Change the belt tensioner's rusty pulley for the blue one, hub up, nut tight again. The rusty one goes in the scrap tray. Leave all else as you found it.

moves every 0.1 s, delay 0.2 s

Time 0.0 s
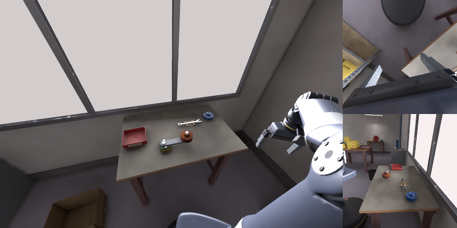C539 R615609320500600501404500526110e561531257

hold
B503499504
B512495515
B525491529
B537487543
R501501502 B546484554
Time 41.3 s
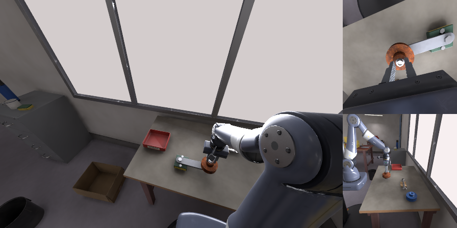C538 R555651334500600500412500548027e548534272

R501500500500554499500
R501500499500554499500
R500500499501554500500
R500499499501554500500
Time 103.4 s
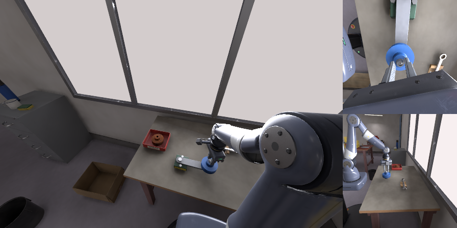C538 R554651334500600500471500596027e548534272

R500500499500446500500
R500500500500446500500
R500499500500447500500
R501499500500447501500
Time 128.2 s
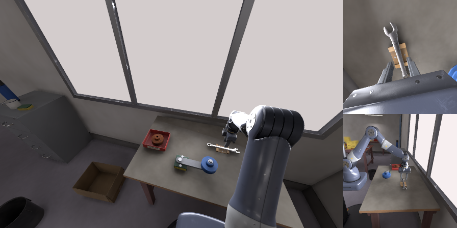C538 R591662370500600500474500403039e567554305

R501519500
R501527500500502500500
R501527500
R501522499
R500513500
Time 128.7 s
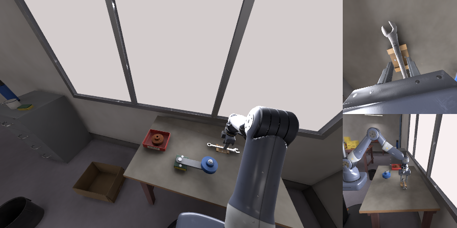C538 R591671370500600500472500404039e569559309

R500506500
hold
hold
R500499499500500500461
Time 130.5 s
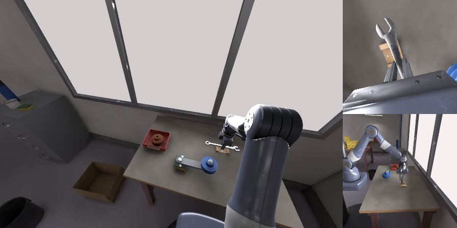C538 R581663364501600500475501403017e562550301

R457481472500495501500
R457481472499495500500
R457481473499495500500
R457481473500495501500
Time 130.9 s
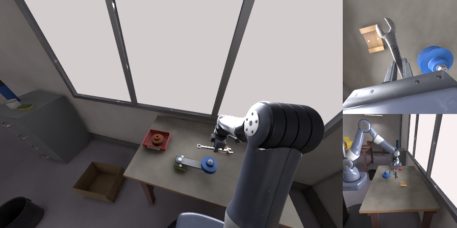C538 R563655353501600500483500401017e552541289

R458481472500495501500
R459481473500495500500
R461482475500495500500
R464487477499496501500
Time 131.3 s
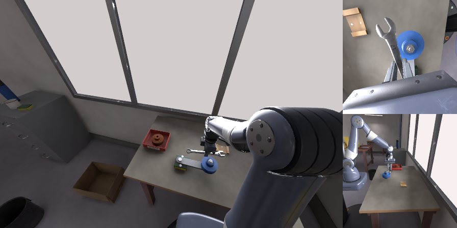C538 R544647341501600501490501400017e545535275

R468492479499496501500
R478500486
R488507492500499500500
R495506497
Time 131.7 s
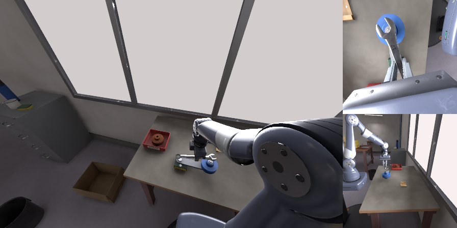C538 R531644332501600500496500400017e542532267

hold
hold
hold
hold
R497505501
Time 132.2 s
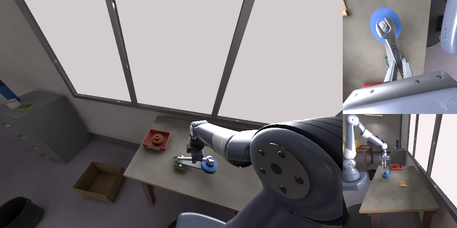C538 R530645332500600500496500400017e542533267

R494510502
R495513502500499500500
R497513501
R499511500
R502509500
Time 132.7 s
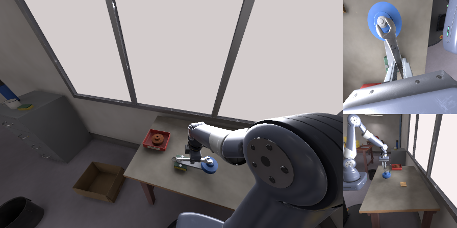C538 R528650333501600500497500400017e540534272

R505505501
R507502501
R507499501
R507499501
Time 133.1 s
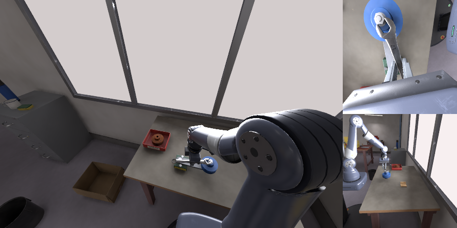C538 R529653333500600500497500400017e540535274

R507499501
R506499501
R504499500
hold
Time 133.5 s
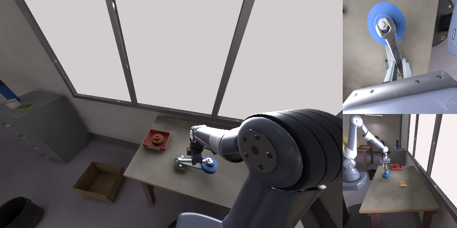C538 R531653334500600500497500400017e541535274

hold
hold
R501499503500504500500
R501499506500508500500
R501500507500510500500
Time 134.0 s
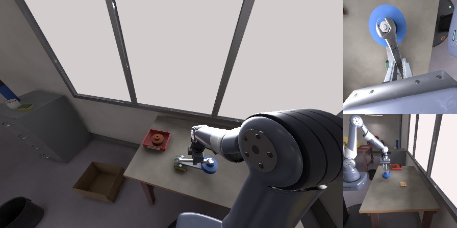C538 R532653334501600500496500400017e541535275

R501500508500512500500
R502499510501513500500
R502499510501514501500
R503500510500513500500
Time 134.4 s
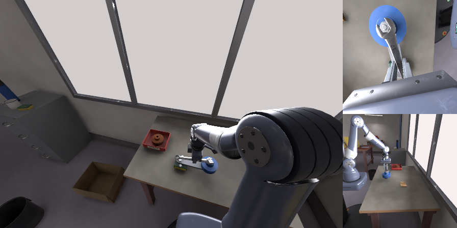C538 R532653337501600500481500402017e541536277

R503500509500513500500
R503500509501512500500
R504500508501511500500
R504501507501509500500
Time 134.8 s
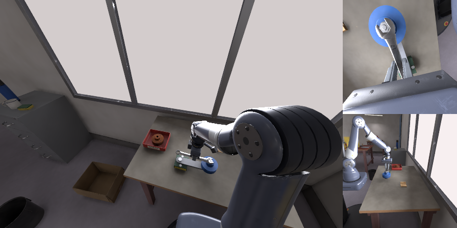C538 R533653341500600500465500406018e541536280

R503501506501508500500
R503500505501507500500
R503500505501506500500
hold
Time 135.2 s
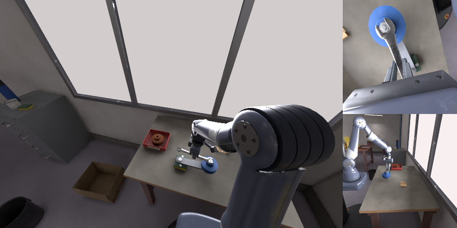C538 R534653343500600500456500410018e541537281

hold
R502500503501503500500
R503500504501505500500
R503500505501506500500
R503500506
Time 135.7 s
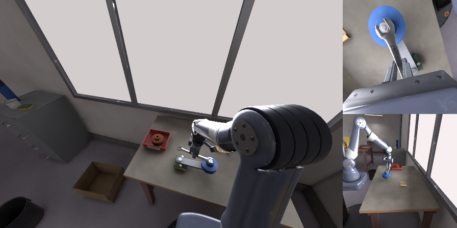C538 R534653343500600499453500412018e542537282

R503500506501505500500
hold
hold
R502500503502499500500
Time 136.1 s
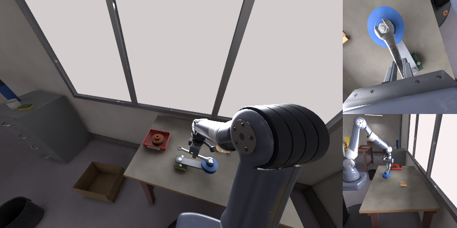C538 R534653344500600498450498413018e542537283

R501500501502496500500
R500500499502494500500
R499500496501493500500
R499500496501494500500
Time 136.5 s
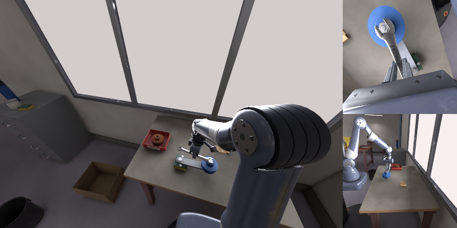C538 R534653343500600499454499411018e542537281

R499499497500496500500
R493499499
R488498501
R488494501
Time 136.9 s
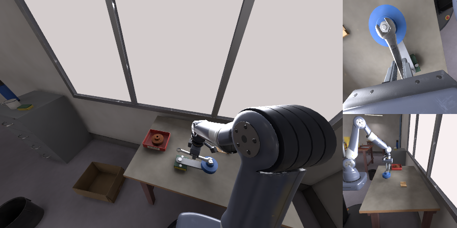C538 R533653342500600500460500408017e541537280

R493487502
R505481504501499500500
R517480507
R529491511500498500500
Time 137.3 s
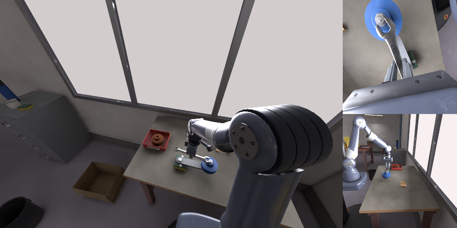C538 R529650343500600500461500408017e540536278

R537504516
R543513518500498500500
R545515519500497500500
R545516519500497500500
